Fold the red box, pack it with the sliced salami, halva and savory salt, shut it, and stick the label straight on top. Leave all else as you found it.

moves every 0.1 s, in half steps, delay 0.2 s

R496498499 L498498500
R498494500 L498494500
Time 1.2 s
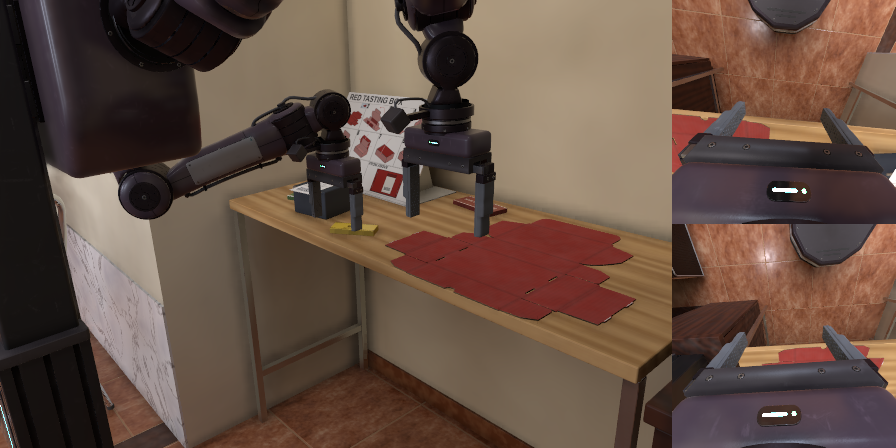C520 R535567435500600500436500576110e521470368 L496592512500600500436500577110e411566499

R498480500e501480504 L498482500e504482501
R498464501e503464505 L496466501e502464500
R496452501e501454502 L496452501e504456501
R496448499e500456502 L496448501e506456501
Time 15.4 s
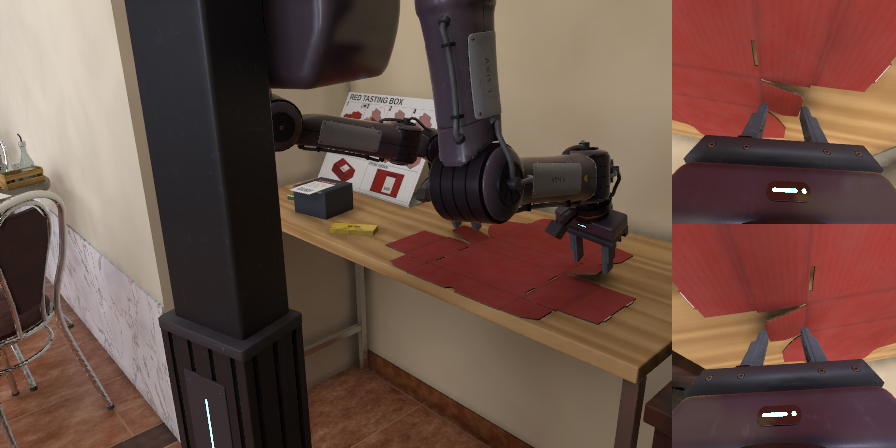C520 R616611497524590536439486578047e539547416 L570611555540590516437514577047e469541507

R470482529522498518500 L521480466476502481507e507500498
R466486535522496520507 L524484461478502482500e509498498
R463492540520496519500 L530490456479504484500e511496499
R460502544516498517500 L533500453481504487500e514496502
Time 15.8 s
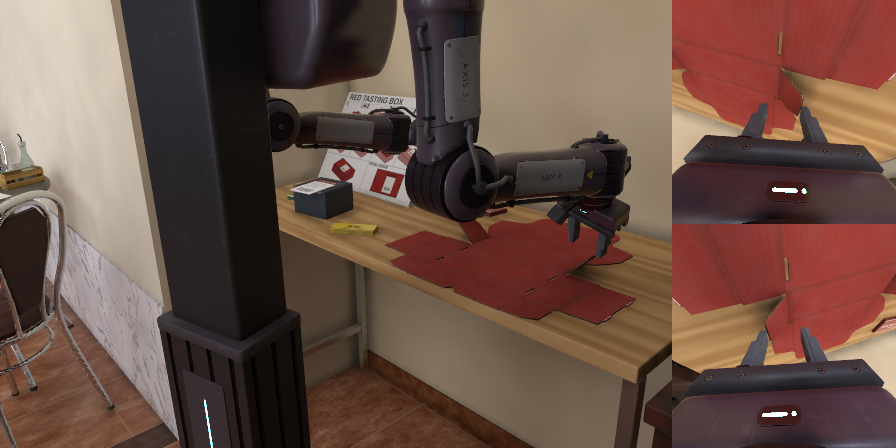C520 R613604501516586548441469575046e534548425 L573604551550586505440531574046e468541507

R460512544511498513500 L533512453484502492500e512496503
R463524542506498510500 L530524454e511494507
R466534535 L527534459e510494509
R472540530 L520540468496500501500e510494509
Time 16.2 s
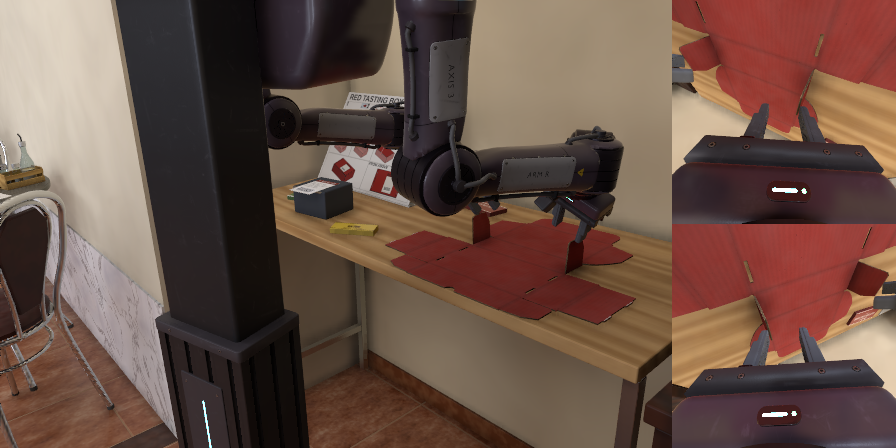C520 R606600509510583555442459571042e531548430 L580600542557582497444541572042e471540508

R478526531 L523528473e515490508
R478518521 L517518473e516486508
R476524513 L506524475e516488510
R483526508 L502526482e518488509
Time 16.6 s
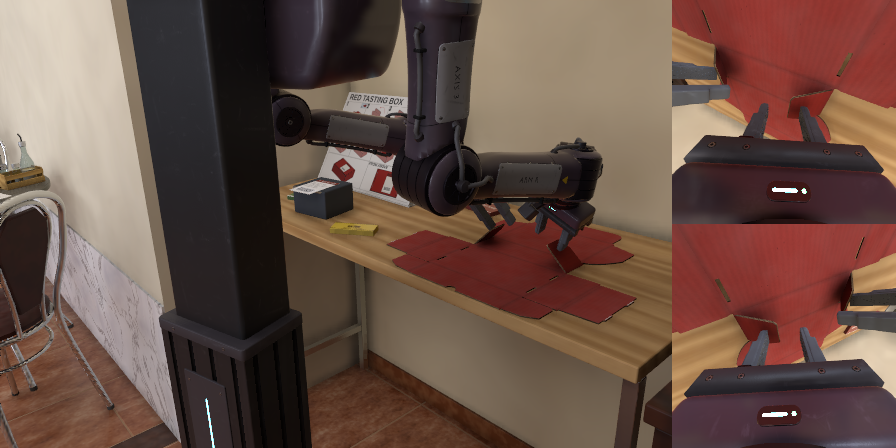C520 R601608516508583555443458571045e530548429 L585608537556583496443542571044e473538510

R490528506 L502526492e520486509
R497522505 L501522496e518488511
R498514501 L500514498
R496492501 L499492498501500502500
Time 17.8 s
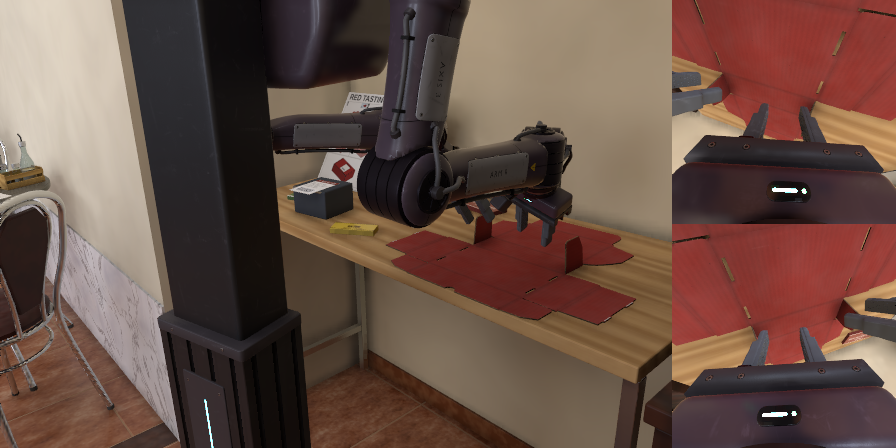C520 R588600498517588544440473576045e517545410 L565600527547588507440527575044e452545507

R478516401488498491500 L394516502510500511500
R479514398488500491500 L395514500512500509500
R479514398488500489500 L395514500512500509500e412480523
R480512415492500492500 L411512500510500509500
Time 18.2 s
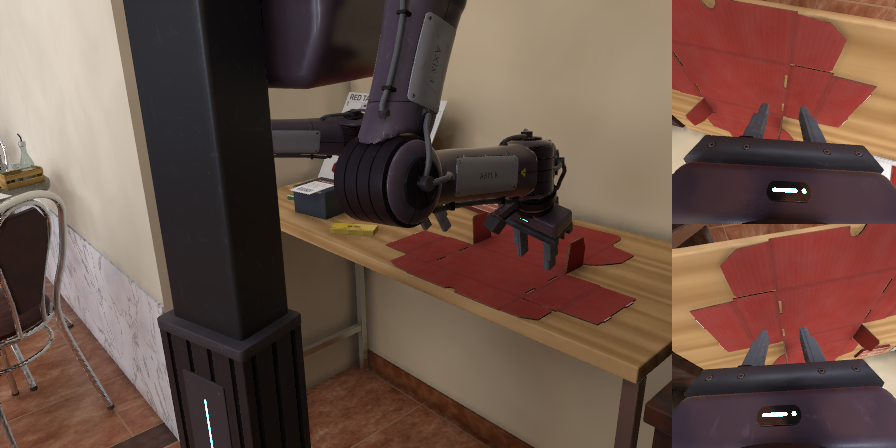C520 R583604476523590536438485577045e511537391 L542604528541590514438516577044e431545508

R489506456495500497500 L454506501
R499502489
L501500502
hold
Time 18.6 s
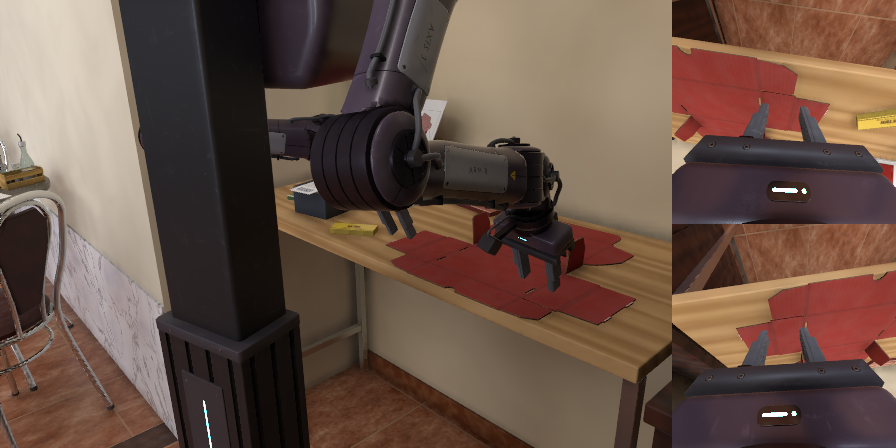C520 R580605465526591532438491578045e509531382 L530605528537591518438510578044e422542511

L499500498
hold
R495498497
R497500497
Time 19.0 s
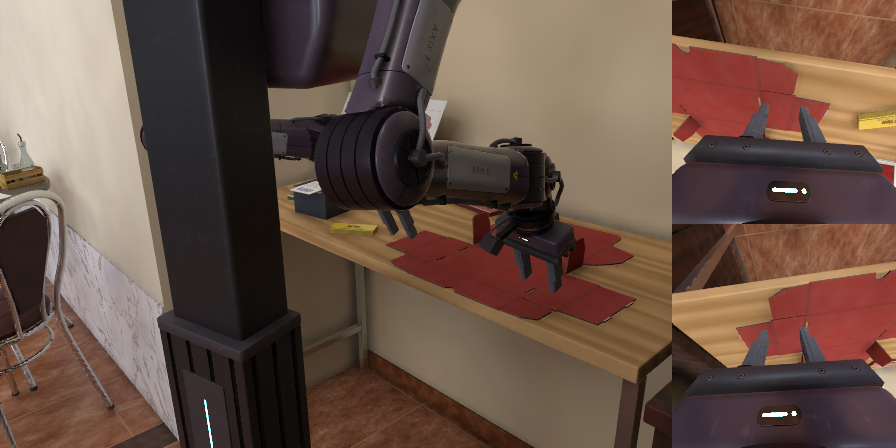C520 R581605465526591532438491578045e509531382 L531606528537591518438510578044e422542511

hold
hold
hold
R500532500 L500532500
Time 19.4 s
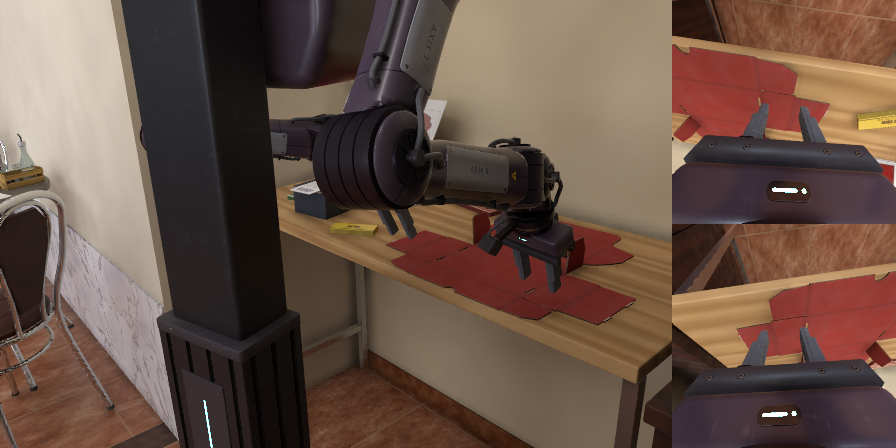C520 R580605465526591532438491578045e509531382 L531606528537591518438510578044e422542511

R502562500 L503562503
R501554502 L501556502
R500532500 L500532500
R498518500 L499518498
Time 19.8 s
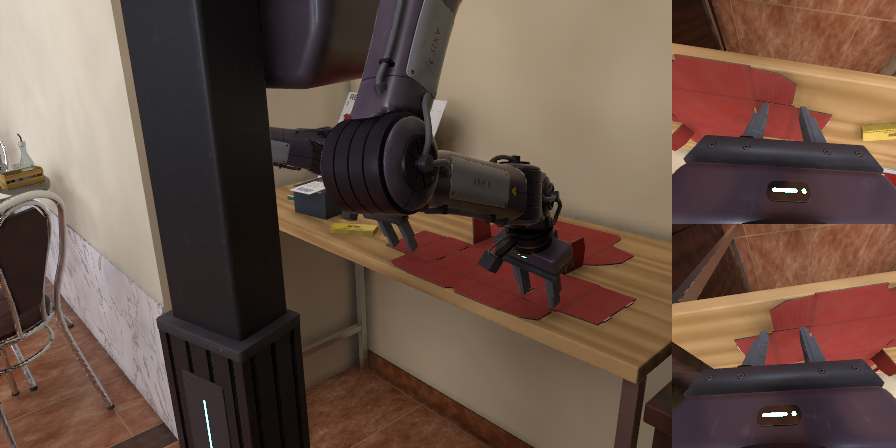C520 R581615465526591532438491578045e511533384 L531615529537591518438510578044e424542512

R496510499 L497510497
R498506500 L499506498
R498506501 L500508498
R494506507 L504506493
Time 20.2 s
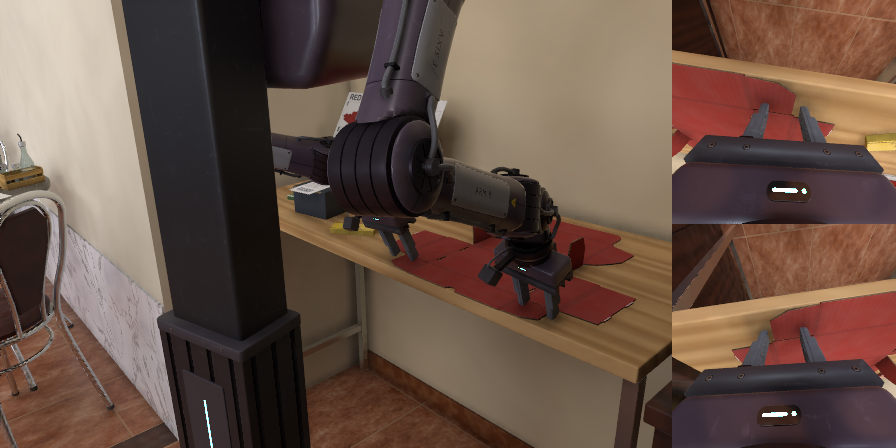C520 R581618465526591532438491578045e512534384 L531618528537591518438510578044e425542512

R491506512 L509506488500502500500
R486502515 L513504483
R485498517 L513498481
R491488512 L510488484
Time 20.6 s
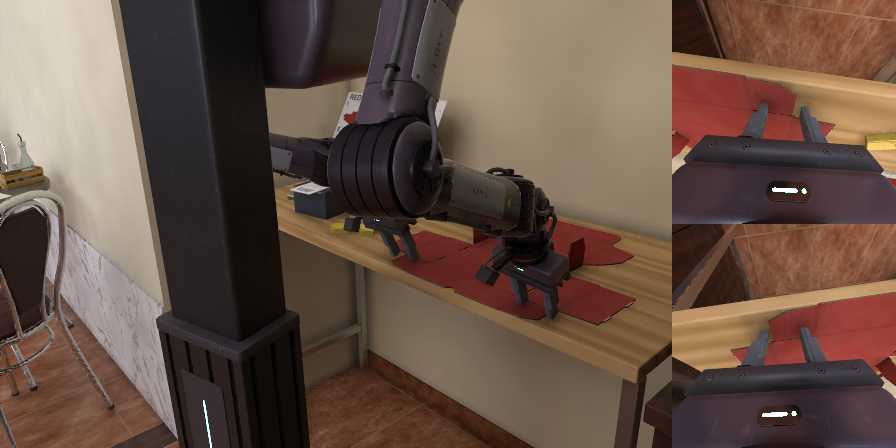C520 R580618466527591531438492578045e512534384 L532618527537591520438508578045e426542512

R489474512 L510474486497500497500
R486468515509498504500 L511466482492500492500
R482468516516498510500 L512466478486502488500
R481470520521498516500 L515470475481502485500
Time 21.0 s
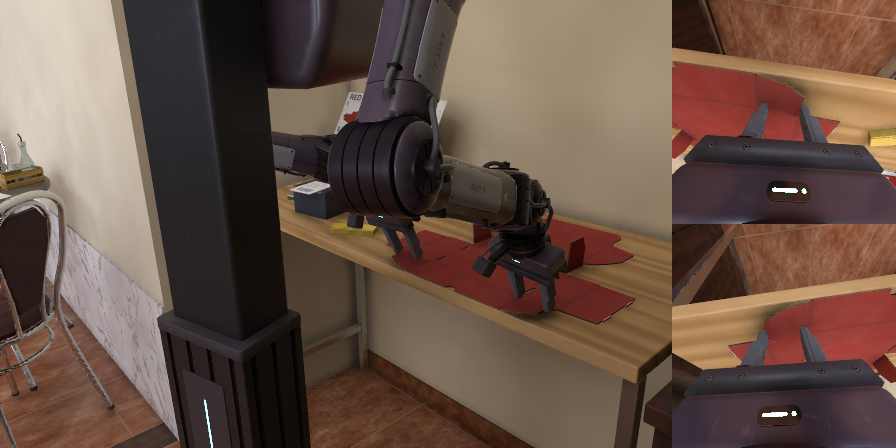C520 R579614467527591532438490578047e511533384 L533614526537591519437510577047e425543511

R478472523522498518500 L518472471478502482500
R474476529522498520506 L521476466476502480507
R469482533524498520500 L526480461476504480500e502508478
R465488539522498518500 L532484455478504482500
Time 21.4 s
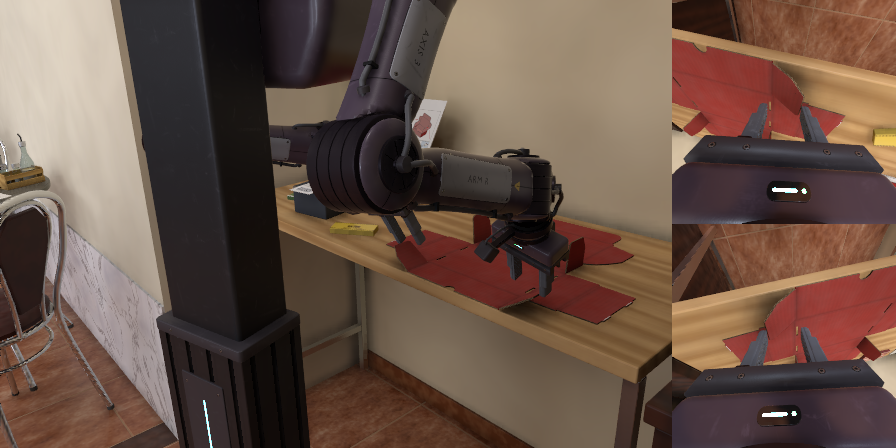C520 R577607470518588543440475576048e507534388 L535607524546588508438525575047e423544505

R462494544520498518500 L535494451479504484500
R460506545514496516500 L535508451482504489500
R462520544509498513510 L535520453487502495500
R465530539 L531532458
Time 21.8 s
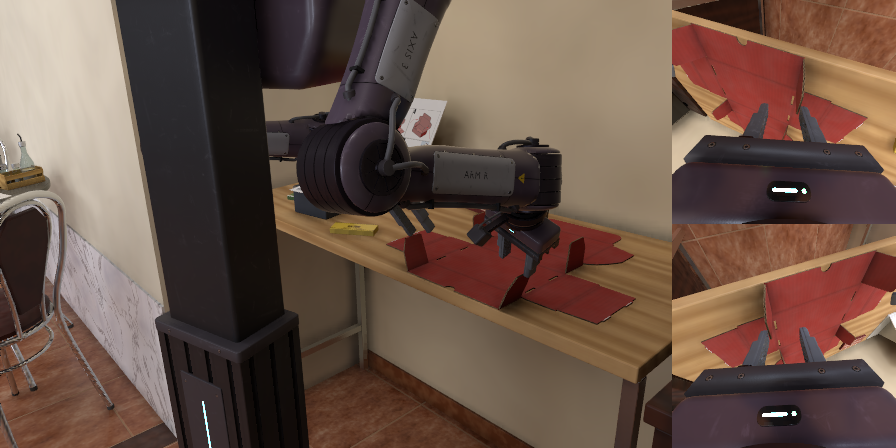C520 R572600477512583554442461572042e505535391 L541600517556583499443539572043e425545502

R471538532500500508503 L525540465
R478536531 L524534471
R479522526 L523518473
R479524517 L512524476
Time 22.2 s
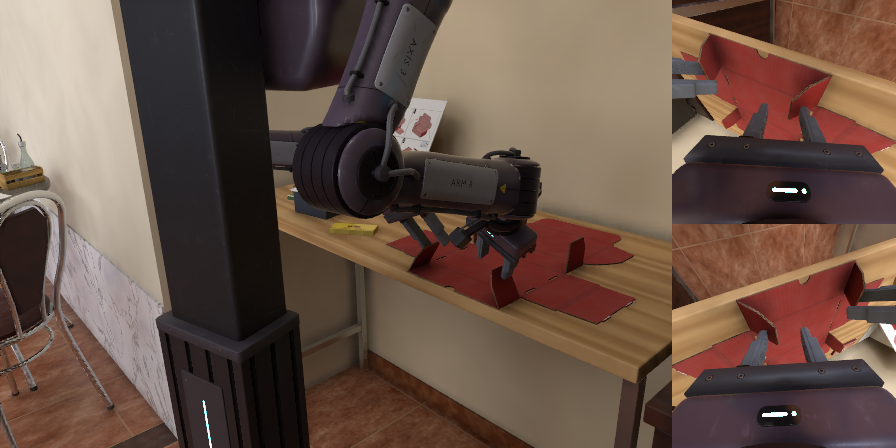C520 R566606485508583555444458571049e503536394 L547606509555583496443542571044e429547500

R484526513500500498500 L507526481
R490528506 L503528488
R495524503 L503526497
R498516501 L500518498
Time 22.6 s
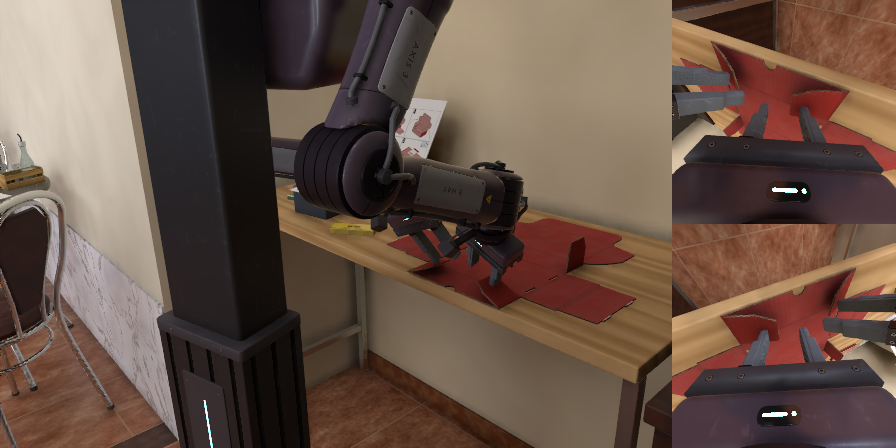C520 R562612488508583556443458571044e503536395 L550612505556583495443542571044e432547499

R498502500 L499502498
R498462500495500497500 L499464498503500503500
R503422503491500494500 L501424502508500508500
R529426516491500494500 L522424526510500509500
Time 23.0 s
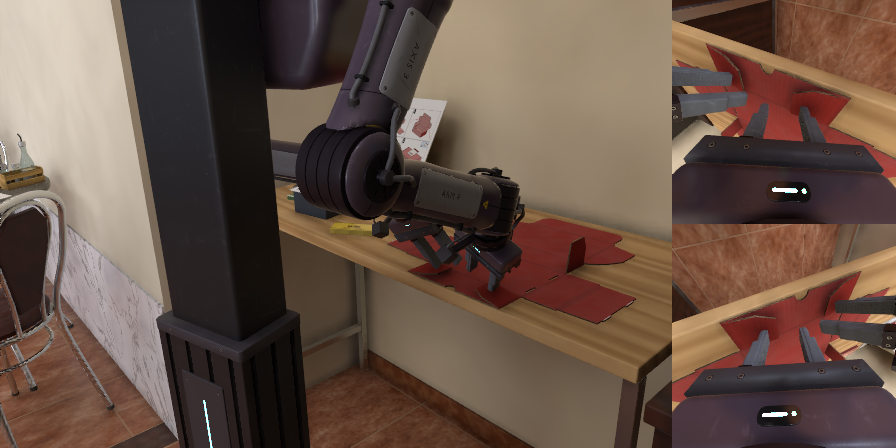C520 R563611488509584554443460572044e503536395 L550611505555583497443541572044e432547499

R560456525489500493500 L540454553511500507500
R582476517490500491500 L535476575508500508500
R586488495490500491500 L514486584508500508500
R576498468491500494500 L485496583511500507500e509492529
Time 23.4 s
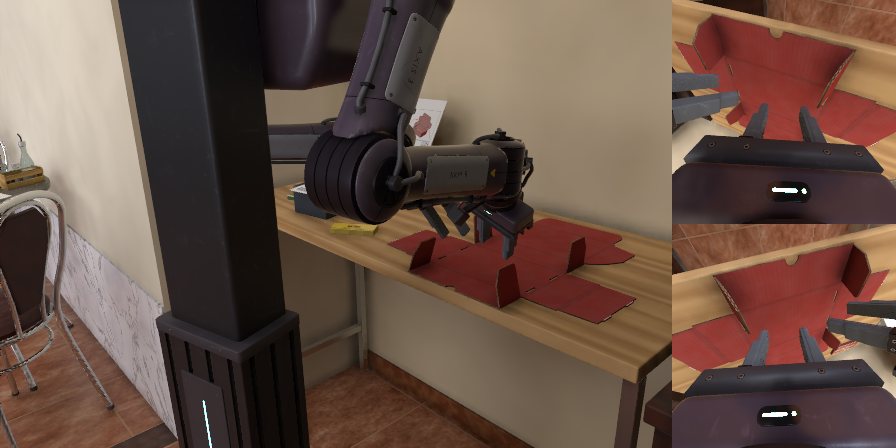C520 R574599492514587548441469574044e508540399 L556600516550587503441531574044e441547502

R569502447492500492500 L461502579511500507500e492492531
R563508438490500491500 L452508576511500507500
R562514435490500491500 L450514576511500507500
R560522435490500491500 L449522572508500508500
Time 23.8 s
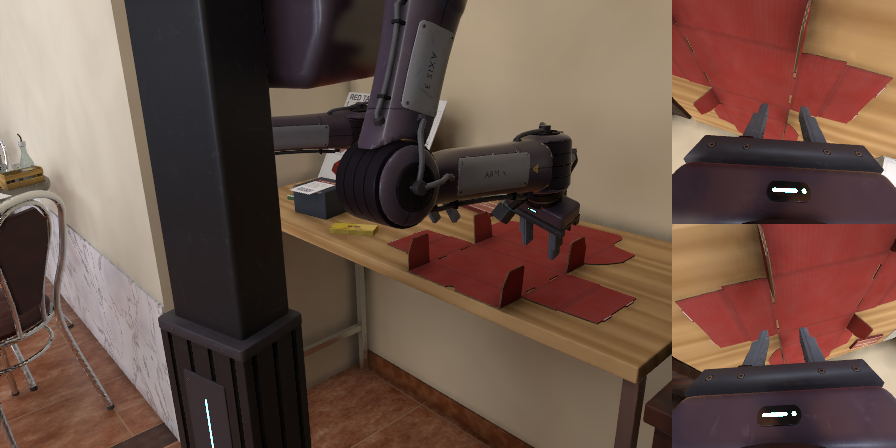C520 R591600482519589541439478576044e514543402 L550600534545589510439522576044e440546508

R556528434490500491500 L447528569508500508500
R555528431491500494500 L445530569510500509500
R549526436491500494500 L447526563511500507500
R529516460 L466516537
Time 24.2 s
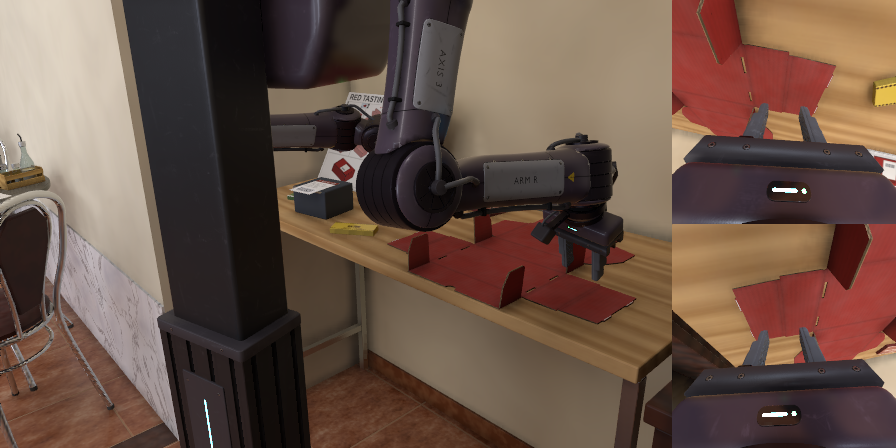C520 R604606468524591535438487577044e520543398 L539606550539591516438513578044e435544513

R506504485499500498500 L489504512
hold
hold
hold
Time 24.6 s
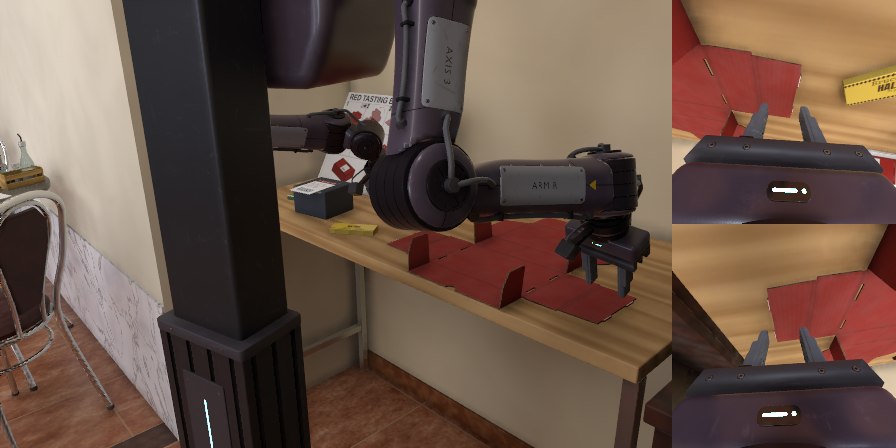C520 R607608463526591533438490578044e522542396 L535608555538591518438510578044e433543515

hold
R500498502
L499498498
hold
R498500500 L499500498
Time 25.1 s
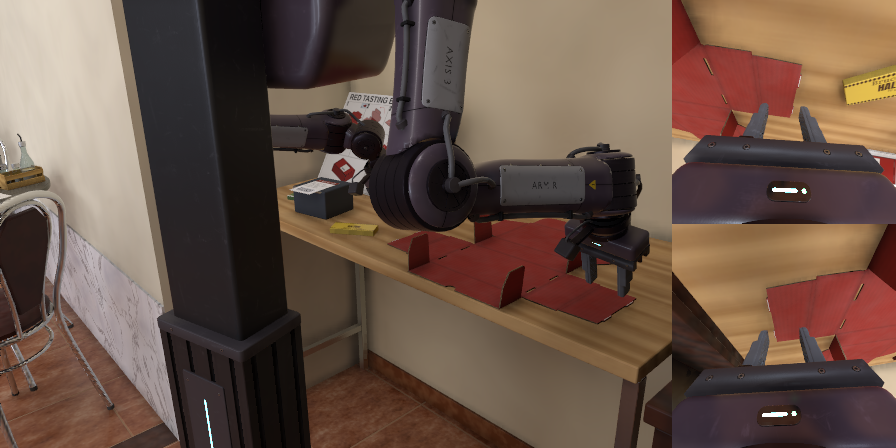C520 R608608463526591532438490578044e522542397 L535608555538591518438510578044e433543515

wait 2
R498522500500502500500 L501522502
R498544500 L502544507
R498542500 L501542504502502500500
R498528500 L500528500
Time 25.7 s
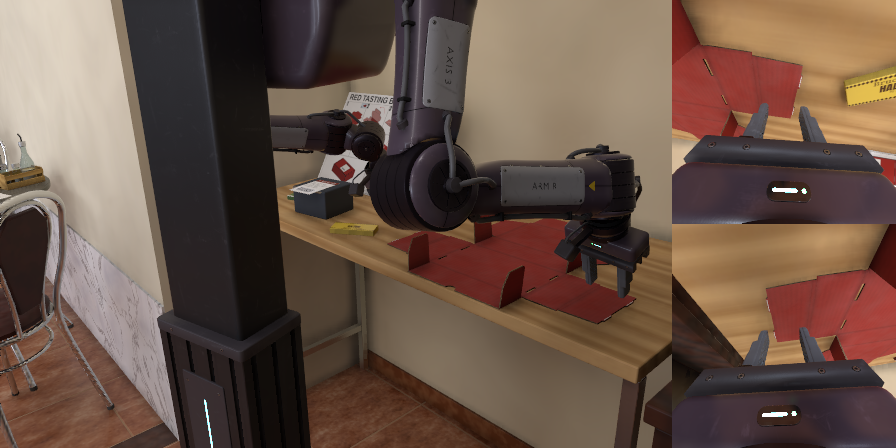C520 R607612463526591532439490578044e523542396 L536612555538591518438510578044e434543515

R498516500 L498516500500500500500
R498510500 L498510500
R498506501 L499508498
R496506501 L499506496
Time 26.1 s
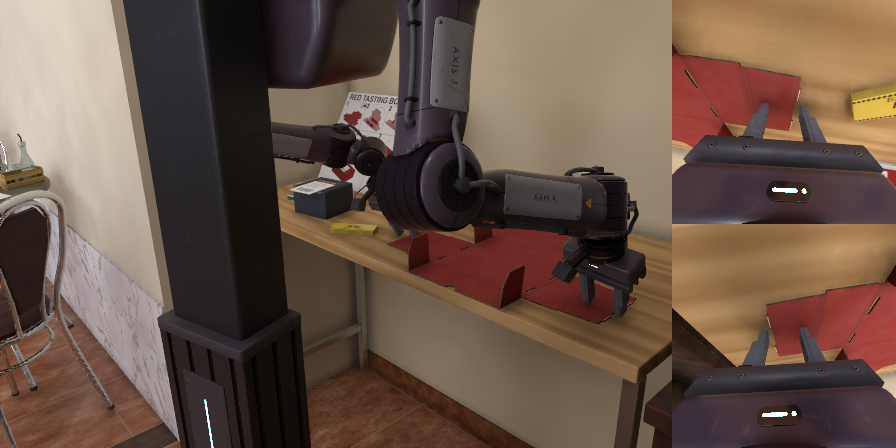C520 R608618463526591532438490578044e524542396 L536618556537591518439510578044e435543516

R492506506 L504506491
R489506512 L508506485
R486504515 L511504482
R483500516 L511500480
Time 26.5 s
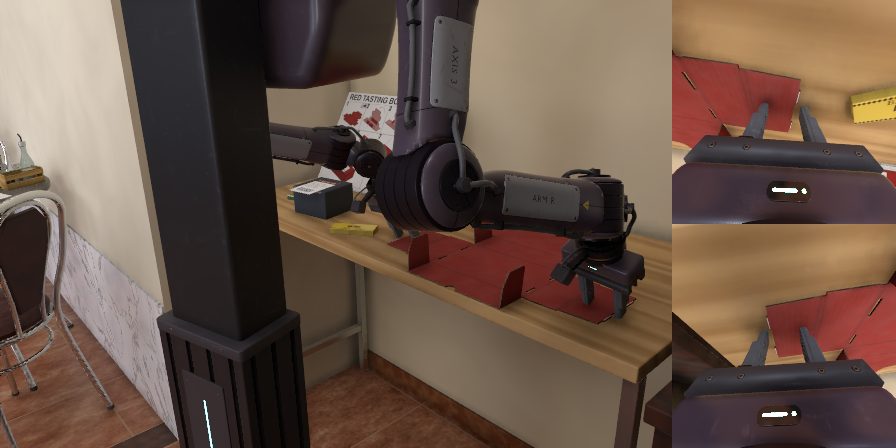C520 R607618464528591532439491579045e524542396 L536618555537591519438509578046e435543516

R486488515 L511488482
R486474513 L511474482497502497500
R484466514511498507500 L512464478490502491500
R483466518517498513500 L512466476483502485500e503504488
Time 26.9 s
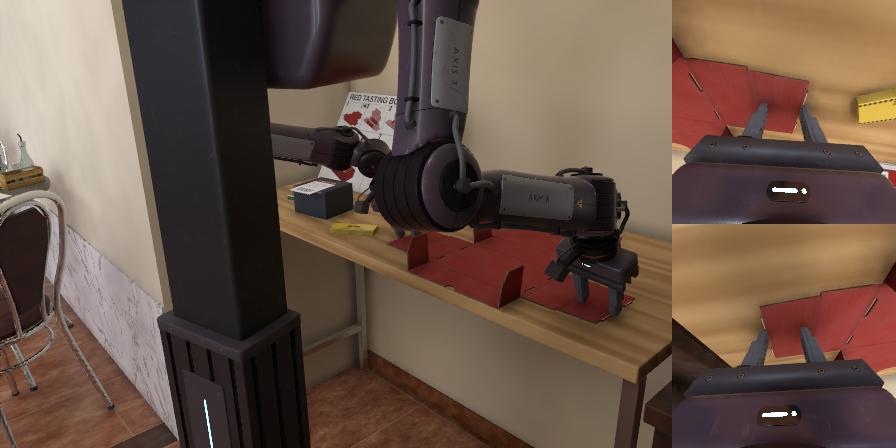C520 R606616465528591531439492579047e523542396 L537617554536591520438508578047e435543515

R480472522524498519500 L515470473476502480500
R479478526528498521500e501516552 L518478471472502479507
R477494527519498515507e498512539 L520494468479504484500
R474510529508498508490 L521510466491504494490
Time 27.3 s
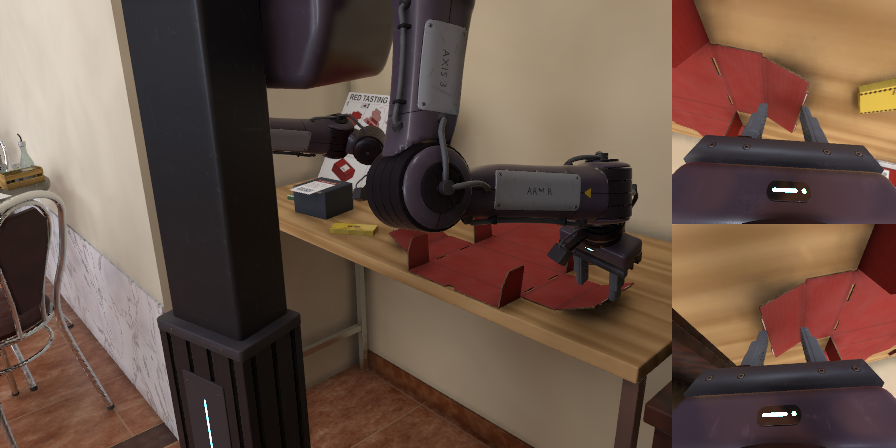C520 R605609466520589541441478578047e522544403 L538609553545589510439522576048e435544513

R475516527507496506500
hold
R478518523
L521516466489506493460
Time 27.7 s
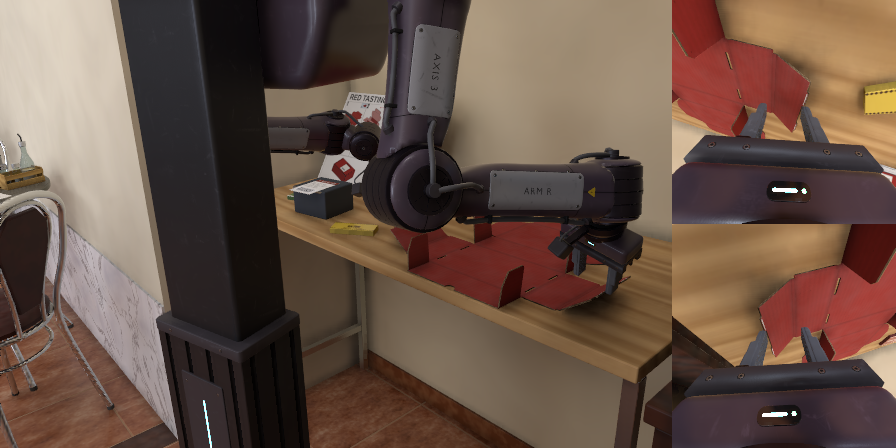C520 R604607467520588543441476577049e520545404 L539608552546588509439524575048e436544512

R477520525508496510460 L520518468489506493460
R477522525508496510460 L524522463489506493470
R475528527507494512471 L524530463
hold
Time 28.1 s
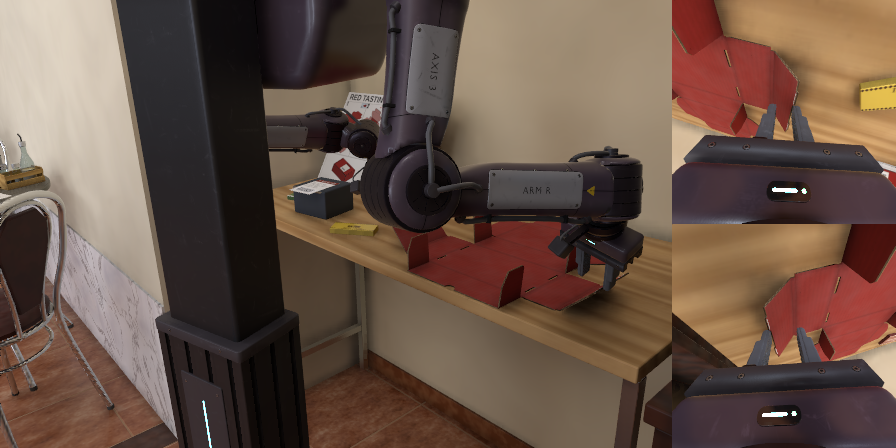C520 R605606467521588543441476577021e521544404 L538605553547588510439524575007e436544512

R480542522
R480536524502498509500 L507534489
R476520529493498502500 L510518486500502508500
R473500532486496497500 L513498481509502515500
